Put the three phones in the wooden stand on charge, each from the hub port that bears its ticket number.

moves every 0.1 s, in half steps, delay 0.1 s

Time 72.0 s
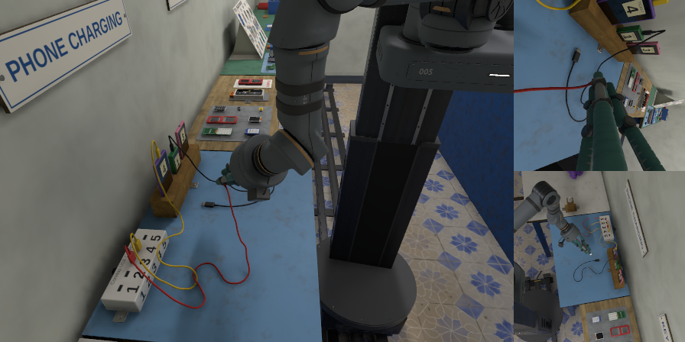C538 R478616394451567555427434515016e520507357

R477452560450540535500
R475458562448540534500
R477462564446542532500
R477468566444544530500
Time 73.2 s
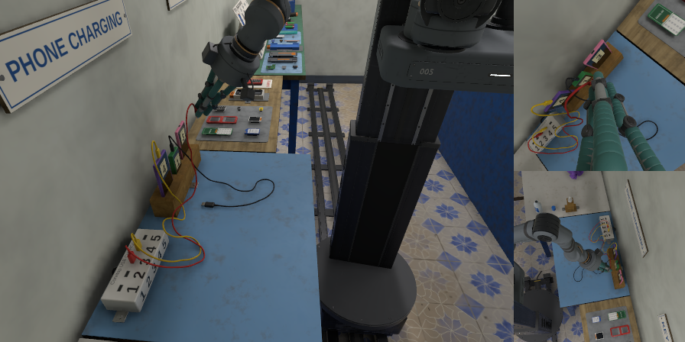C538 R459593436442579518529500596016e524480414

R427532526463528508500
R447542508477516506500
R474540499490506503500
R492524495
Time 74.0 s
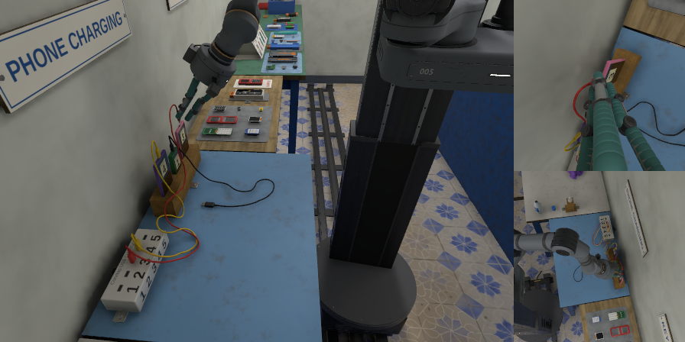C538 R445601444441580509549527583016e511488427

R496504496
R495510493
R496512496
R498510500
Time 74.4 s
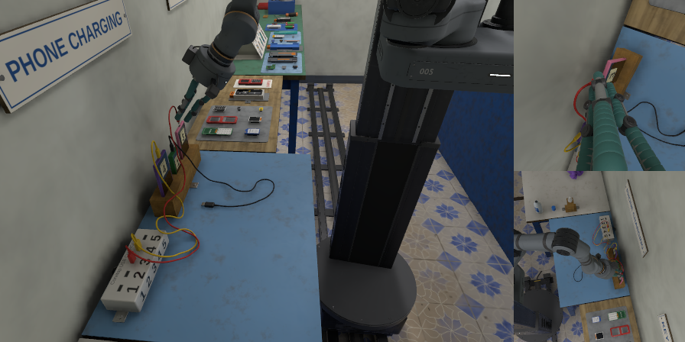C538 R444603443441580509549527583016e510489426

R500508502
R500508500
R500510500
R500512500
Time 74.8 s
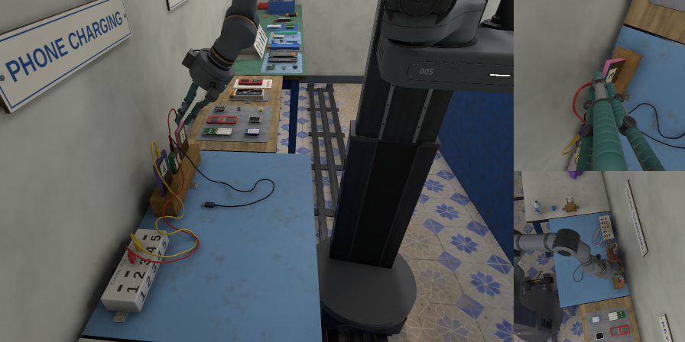C538 R444604443440580509548527583016e509491427

R500514500
R500516500
hold
hold
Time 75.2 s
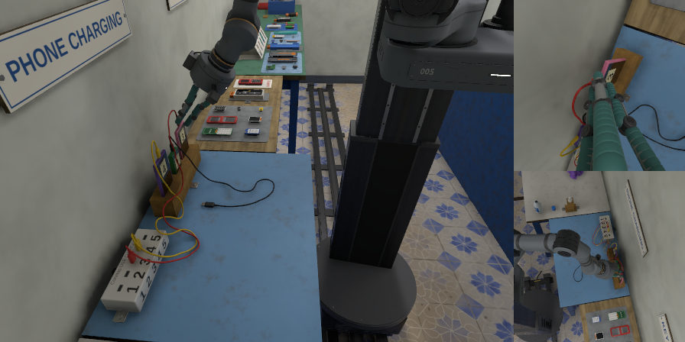C538 R444606443440579509548527583016e509492427

hold
R500510498
R500512498
R500516498
R500520498
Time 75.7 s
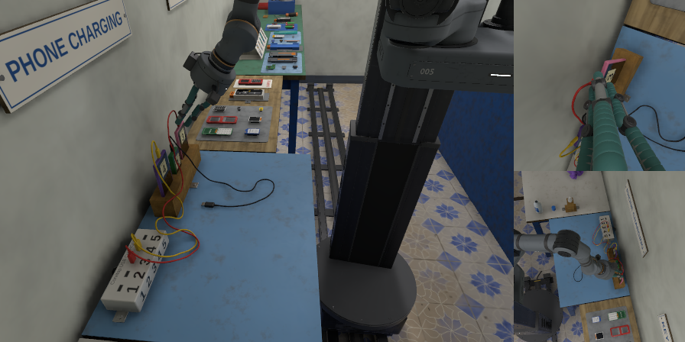C538 R444606443439579509548527583016e509493427

R500522498
R500520498
R500514498
R500508498
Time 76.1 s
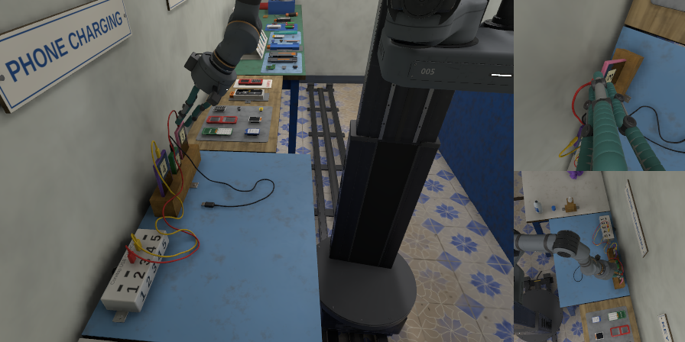C538 R444606443439579509548528583016e509493427

R500502498
R500500498
hold
hold
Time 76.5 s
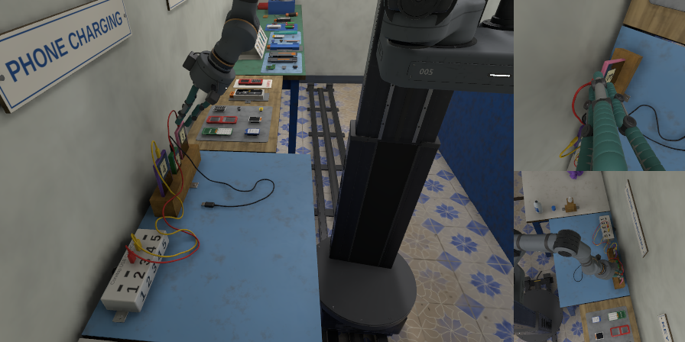C538 R444606443440580509549527583016e509492427

hold
R500500498500500500510
R500500498500500500508
hold
hold
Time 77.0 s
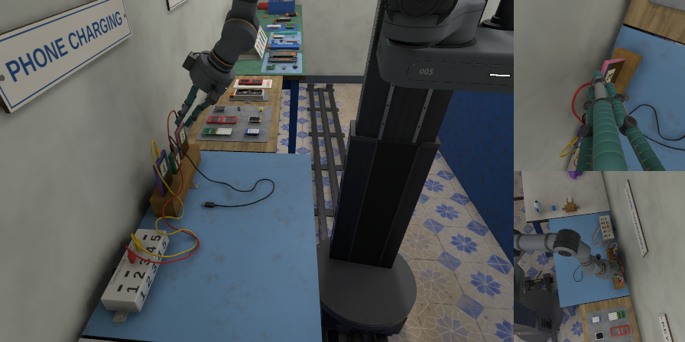C538 R444606443441580509549527583020e509492426

R510490499
R525476497
R549466493504496500506
R576464490512486501500
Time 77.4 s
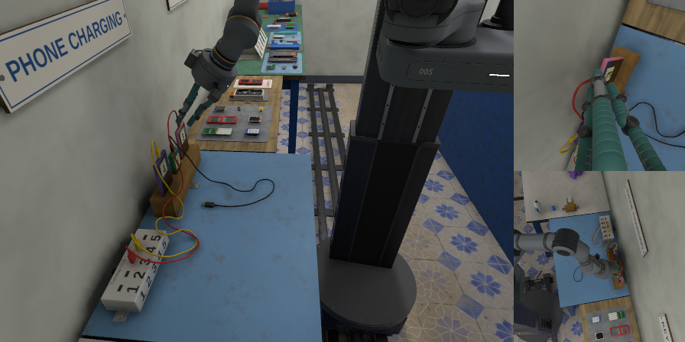C538 R447603443441580509549527583024e511489426

R584476483524478501500
R577494476536470500500
R562508465546466499500
R547518455551468496500
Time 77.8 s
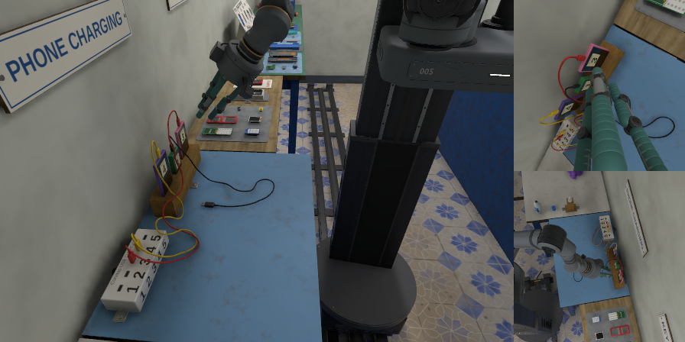C538 R463598439438577513535513593030e523484422

R536520452553470492500
R528520451555472490500
R524522450558470486500
R520522448558466482500
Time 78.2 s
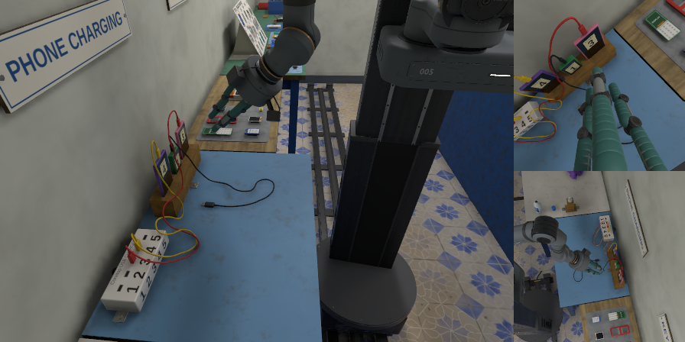C538 R472602430436572527511475596030e526489408

R516520449558460482500
R514520449559454480500
R513520451559448478500
R513522453561442479500
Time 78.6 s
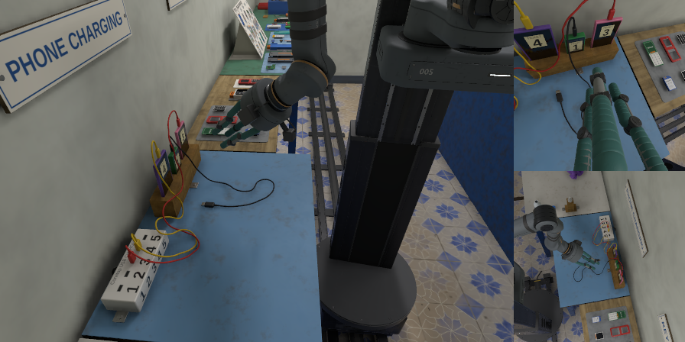C538 R476606419435566538479437575030e524497391

R513524455561436481500
R511528455560432483500
R511532457564428485500e483570492
R509538459566424487500
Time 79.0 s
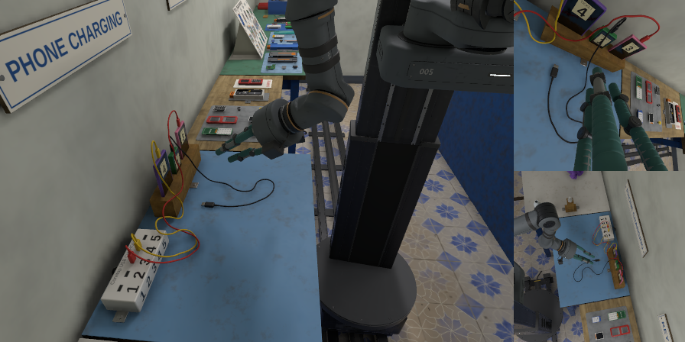C538 R479611409427560534444420521030e523508384

R506546460566424489500
R506552464565428493500
R505558470563436497500
R500564478557446498500
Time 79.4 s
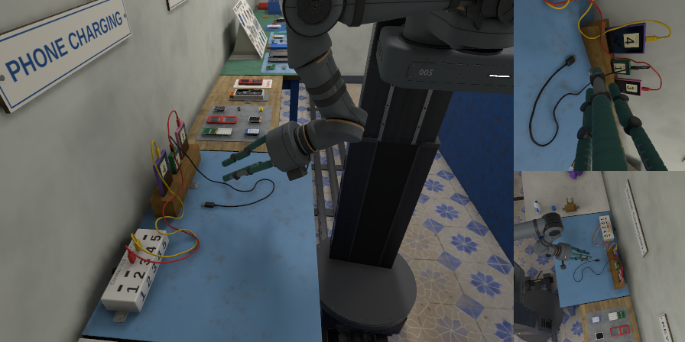C538 R481623400416552516449436443030e519532389

R498560484544460501500
R497550494526478501500
R498534498512492499500
R498516500
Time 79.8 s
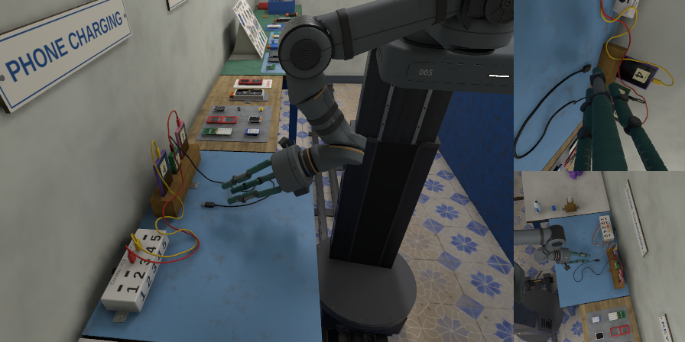C538 R480634397413548509467455417030e519544392

hold
hold
hold
hold
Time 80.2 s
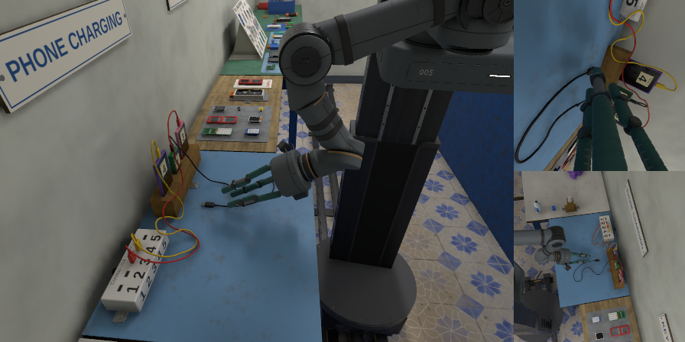C538 R480636397413548509467457416030e519546391

R489502505
R475508509
R460514514
R454520517
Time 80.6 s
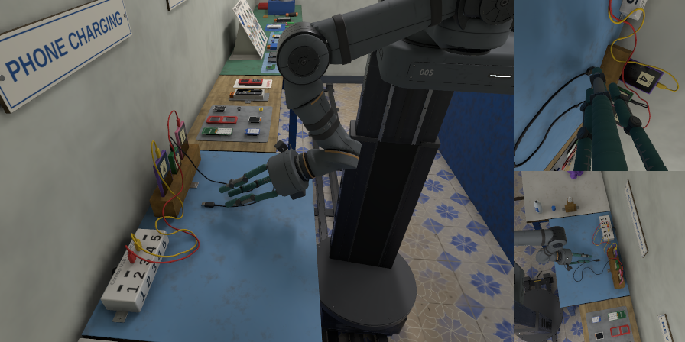C538 R478636398413548509467457416030e518546393

R456524515500502500500
R464526512
R477522508
R487518505
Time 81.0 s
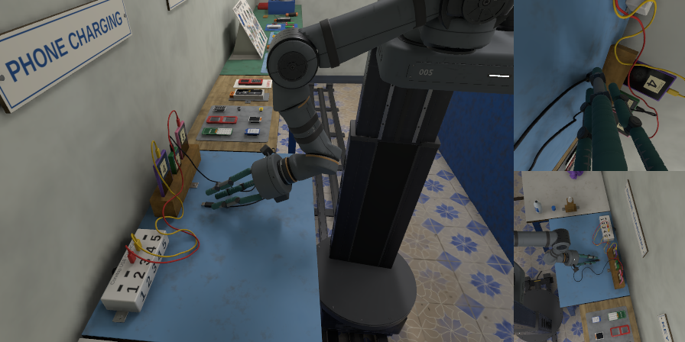C538 R468642401413548510466456417030e514550396

R494512499
R500508500
hold
R498508500498500498490
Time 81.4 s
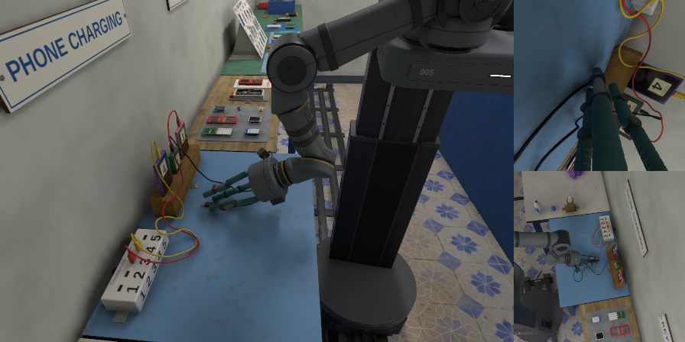C538 R467643401413548510466456417030e514551395

R498508500498500498490
R498508500500500498490
R498506496500498500478
hold
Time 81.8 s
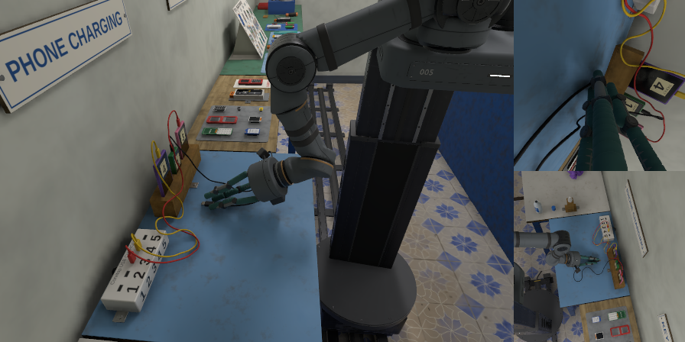C538 R467644402413548510466456417020e513552396

hold
hold
hold
hold
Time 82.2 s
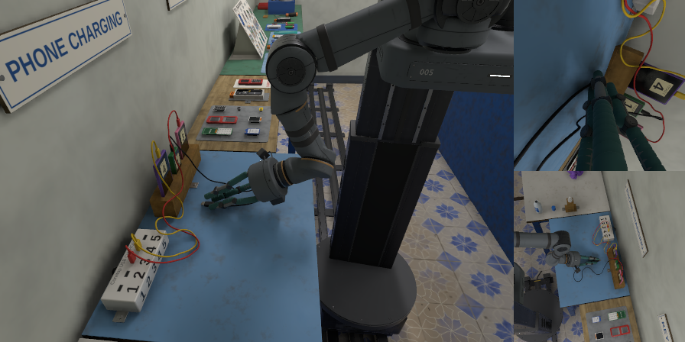C538 R467644402413548510467456417019e514552396

hold
R498480496
R499454494496502498500
R495426487482512498500
R494410477466522498500
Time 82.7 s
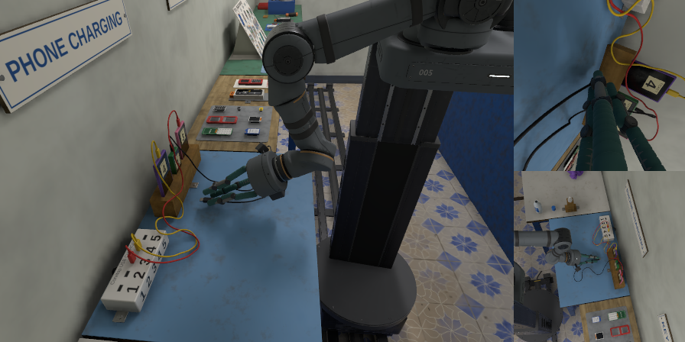C538 R466635400414550510463452421019e512541394

R490412465454532497500
R483422452448540496500
R480436441442548498500
R481448436440552499500
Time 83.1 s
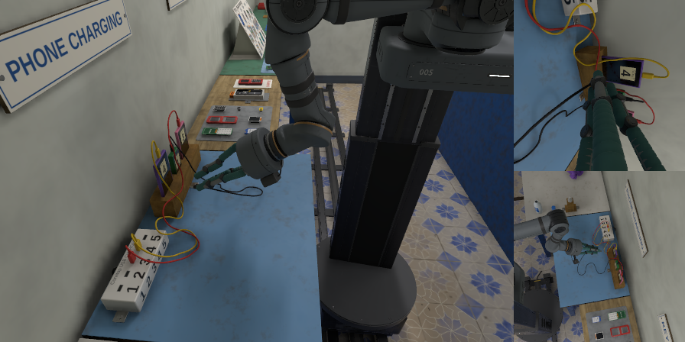C538 R463619392418556513446432451019e513522384

R479458433440554499500
R477468433440554499500
R475476433440556499500
R475484433440556499500
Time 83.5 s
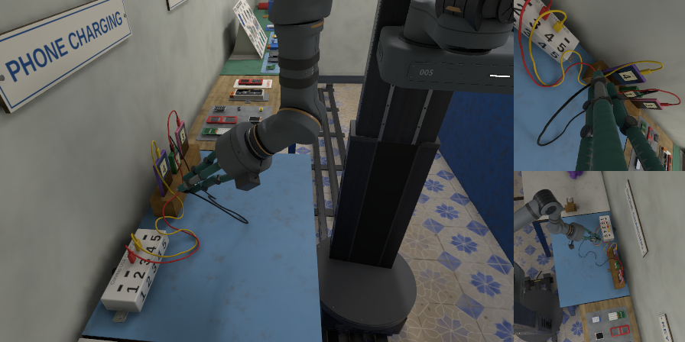C538 R459611378425563519438423510019e520506368

R477488433441556502500
R477492435443554502500
R477496437443552502500
R475496439443552502500
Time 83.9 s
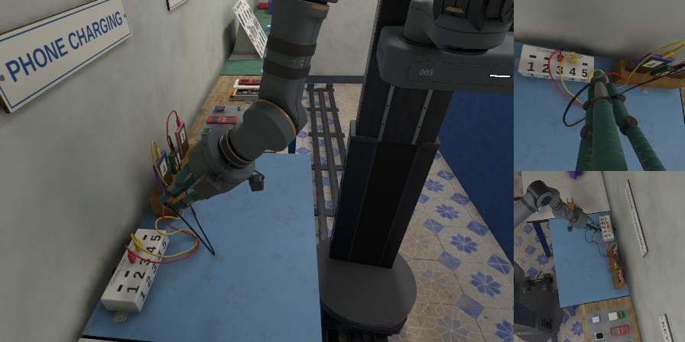C538 R454609363433571520455439566019e524501360

R475496439446550500500
R475496437448548498500
R473498437450548498500
R471500436452548497500
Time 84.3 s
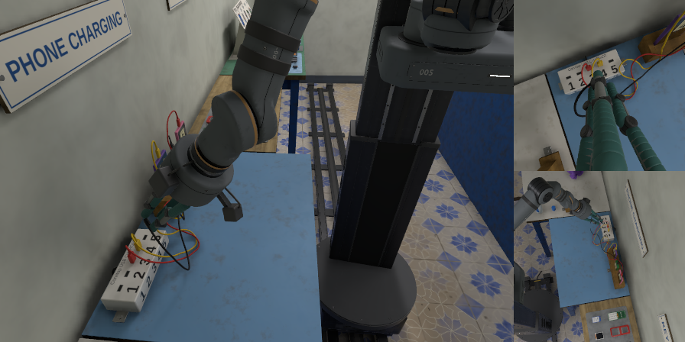C538 R449608349440578515487473595019e522501356

R467502436454548497500
R463506438454548495500
R455520453458548493500
R447538470460546494500
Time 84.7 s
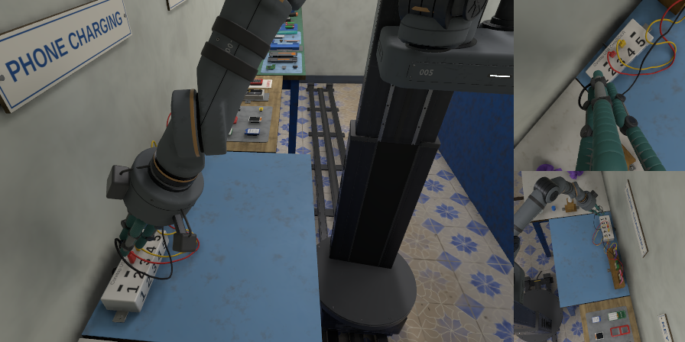C538 R441609335447584508524505597019e516504354

R457564487466540494500
R474578499474534495500
R488570503484522498500
R496552502492510499500
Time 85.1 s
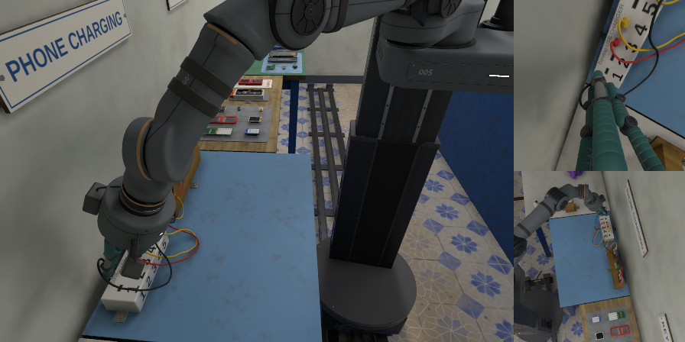C538 R433622333453588504551523583019e508520357

R500528502
hold
hold
hold
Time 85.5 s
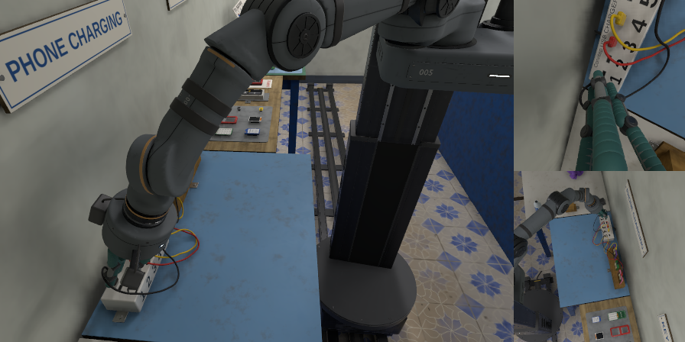C538 R433627333453588503553525581019e507527358

R504508502
R504516504498498500500
R504516504
R502512502
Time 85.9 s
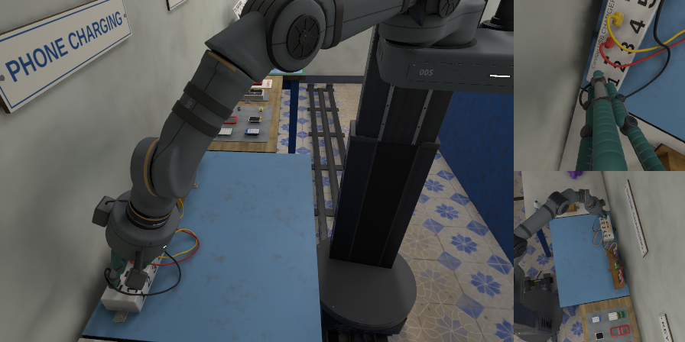C538 R434630333453588503552525582019e507528358

R500510498
R498510500
R500510500
R500512500
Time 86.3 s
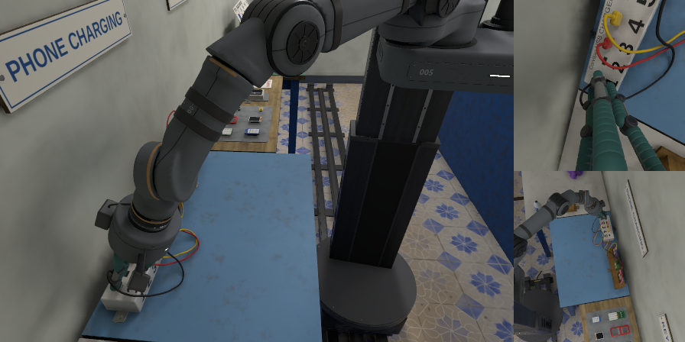C538 R434631333453588502552526582019e507529358

R500516500
R500516502
R500516502
hold
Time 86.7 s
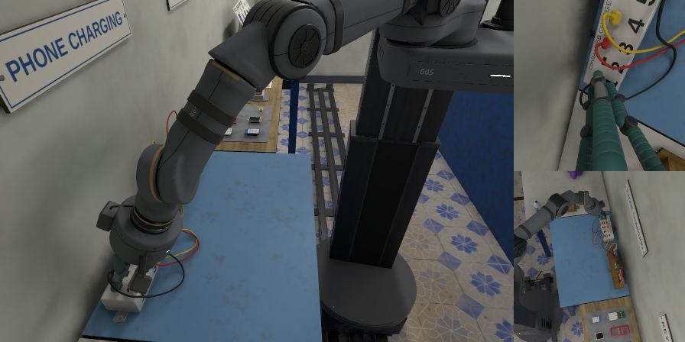C538 R434632333452588502552526581019e507531358

hold
hold
R496514504499500494500
R496516504499500490500
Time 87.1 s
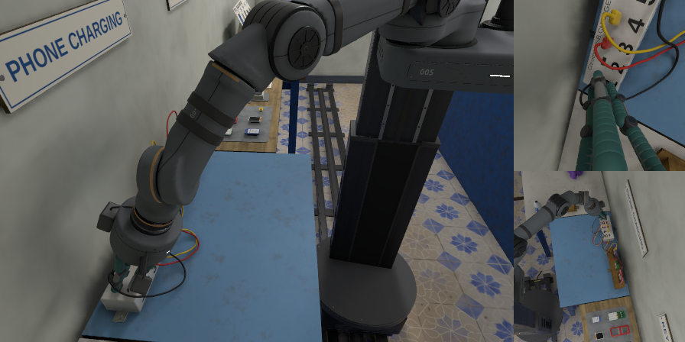C538 R434632333453588502552526581019e507531358

R498520502499500490500
R500524502
hold
R500524502
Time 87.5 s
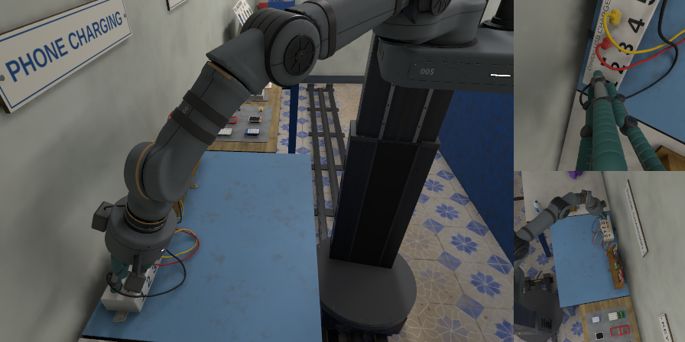C538 R434633333456590502553524581019e505534360

R500518502
R500510502
R500504502
R500498502
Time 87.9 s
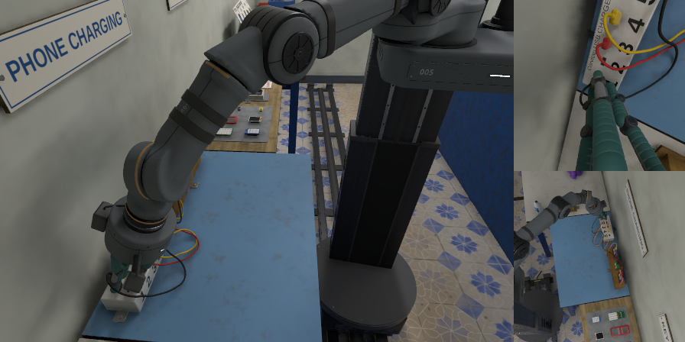C538 R434633333457590502553524581019e505533360

hold
hold
hold
R500498502500500500510
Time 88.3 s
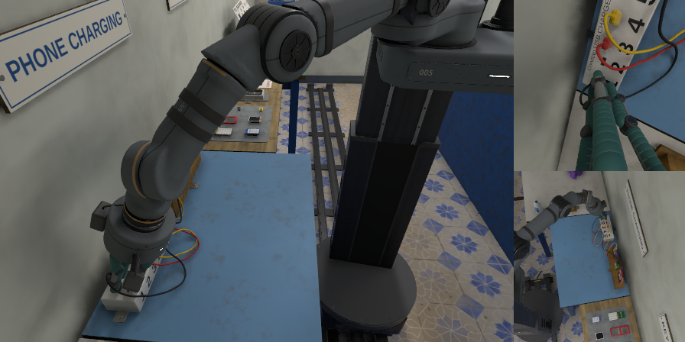C538 R433633333457590502553524581019e505532361

R500498502500500500508
hold
hold
R508490499
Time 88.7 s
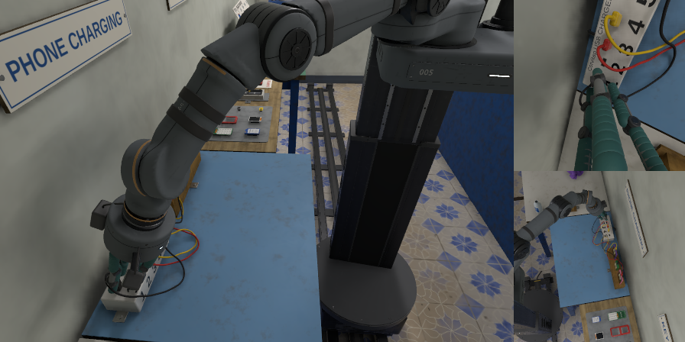C538 R433632334457590502553524581027e505532361

R520470498
R539446496500500500533
R559426494
R573414492
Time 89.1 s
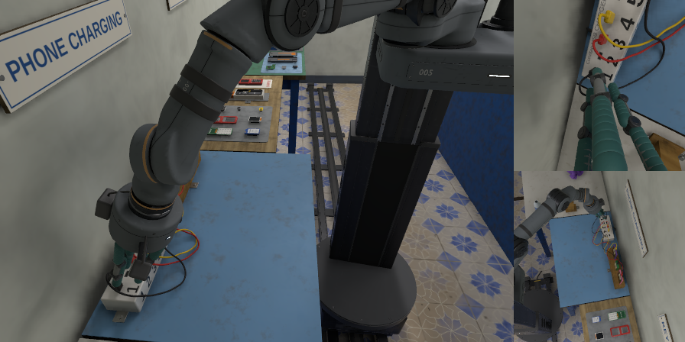C538 R439624333457590501553524581031e506521359

R583410493
R583412493e570400486
R579418495
R567434495
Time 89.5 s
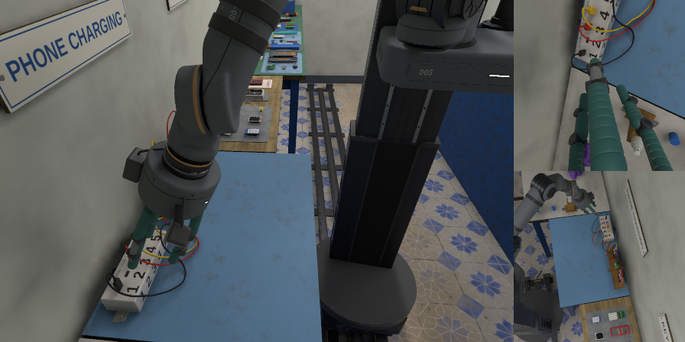C538 R456605331457590500553525581060e518497355

R549456497
R526476499
hold
R502500500
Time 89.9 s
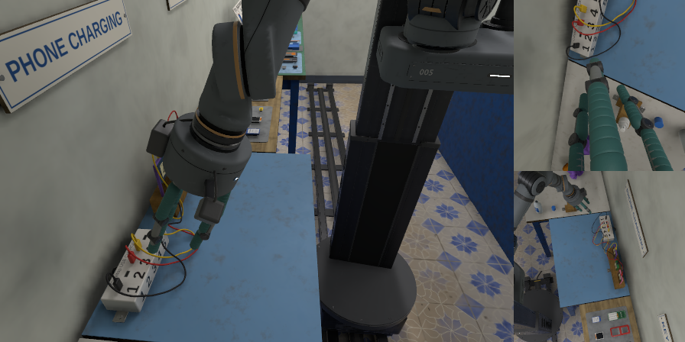C538 R465596331457590501553524581060e528485355

hold
hold
hold
hold
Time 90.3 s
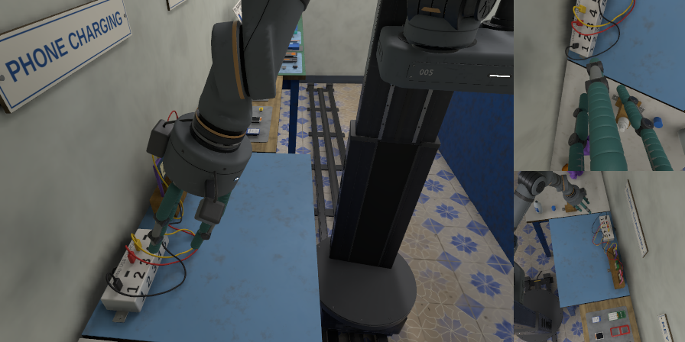C538 R465596331457590502553524581060e528485355

hold
hold
hold
hold
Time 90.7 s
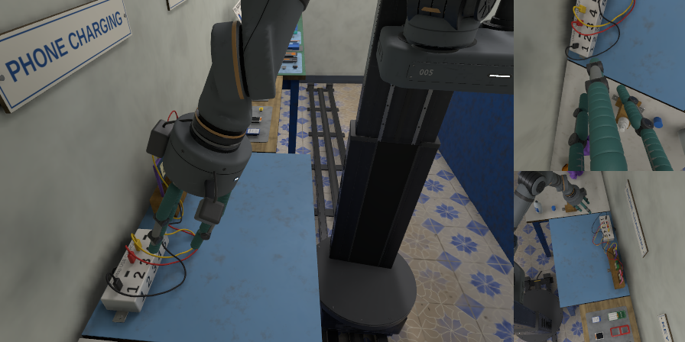C538 R465596331457590502553524581060e528485355

done
